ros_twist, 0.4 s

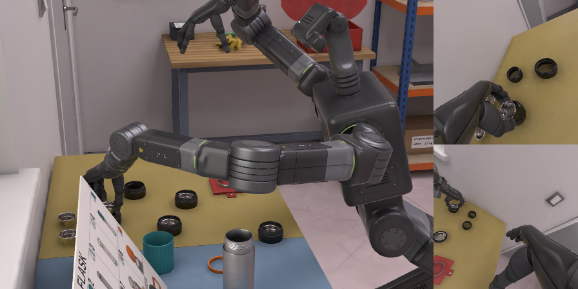R 447 -140 346, 0 0 -100, 100 0 0, 96, tips 15 -12 123, 21 106 124, 4 106 125, -13 107 122, -28 104 102. L 677 174 48, 0 0 -100, -78 62 0, 36, tips 16 -21 125, 24 -72 125, 6 -72 125, -10 -42 56, -22 -42 51. Base. Camera 425 1617 794, 0 -93 -38, -100 1 0

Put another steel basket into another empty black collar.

right_twist: {linear: {x: 0.000, y: 0.000, z: 0.000}, angular: {x: 0.00, y: 0.00, z: 0.00}}
right_gripper: {position: 0.096}
right_thumb: {thumb_x: 0.000, thumb_y: 0.000, thumb_z: 0.000}
right_index: {index_x: 0.000, index_y: 0.000, index_z: 0.000}
right_middle: {middle_x: 0.000, middle_y: 0.000, middle_z: 0.000}
right_ring: {ring_x: 0.000, ring_y: 0.000, ring_z: 0.000}
right_little: {little_x: 0.000, little_y: 0.000, little_z: 0.000}
left_twist: {linear: {x: 0.006, y: -0.004, z: 0.000}, angular: {x: -0.02, y: -0.02, z: 0.02}}
left_gripper: {position: 0.042}
left_thumb: {thumb_x: 0.000, thumb_y: 0.021, thumb_z: 0.001}
left_index: {index_x: 0.000, index_y: -0.016, index_z: 0.001}
left_middle: {middle_x: 0.000, middle_y: -0.012, middle_z: 0.001}
left_ring: {ring_x: 0.003, ring_y: 0.002, ring_z: 0.000}
left_little: {little_x: 0.000, little_y: 0.000, little_z: 0.000}
cmd_vel: {linear: {x: 0.000, y: 0.000}, angular: {z: 0.000}}
